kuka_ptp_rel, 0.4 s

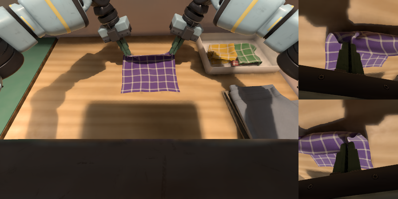R joints 119 23 -83 65 103 -85 43, 622 -105 885, -9 32 -94, -3 -95 -32, 2. L joints 120 22 -86 65 104 -85 43, 620 97 880, -10 -30 -95, 2 -95 30, 2. Torso joints 342. Base. Head 0 62. Camera 200 0 1223, 47 0 -88, 0 -100 0

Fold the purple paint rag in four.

R: PTP_REL {A1 0.83, A2 7.35, A3 0.10, A4 17.79, A5 -5.60, A6 5.75, A7 8.02}
R: GRIP(0.0)
L: PTP_REL {A1 1.96, A2 7.54, A3 -1.33, A4 18.82, A5 -4.93, A6 6.68, A7 11.49}
L: GRIP(0.4)
SET_torso({t1 0.9})
